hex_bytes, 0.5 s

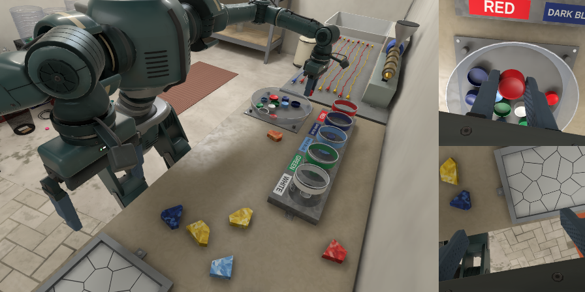R -148 329 266, 0 100 0, -52 0 -85, 110. L 381 466 918, -1 100 0, -64 -1 -77, 30. Base. Camera 585, 5 64 77, 100 -7 0

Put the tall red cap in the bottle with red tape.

800800800800800800000D166536EC7E97FF800C2B800800800
